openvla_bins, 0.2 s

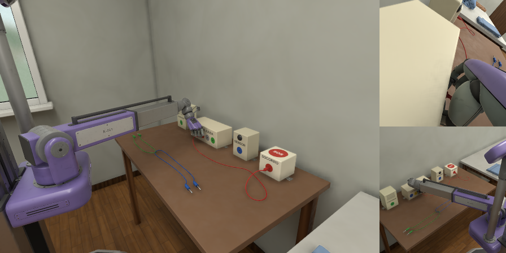R 61 70 1303, 16 90 40, 44 30 -85, 2, tips 17 32 105, 18 64 105, 7 33 71, -8 29 65, -17 31 57. Base. Camera 549, -5 -94 -34

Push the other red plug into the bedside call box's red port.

128 128 128 128 128 128 21 128 128 127 128 128 128 128 129 133 127 130 134 128 128 131 128 128 128
